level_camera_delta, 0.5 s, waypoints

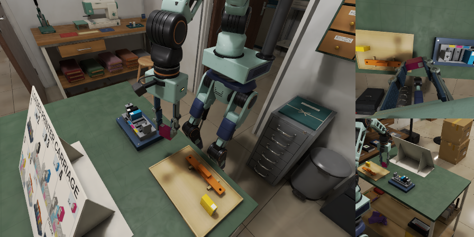R -22 377 397, -1 100 -1, -83 0 55, 44. Base. Camera 530, 2 65 76, 100 -4 0

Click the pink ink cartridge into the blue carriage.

R420490590502400501491 B500500500
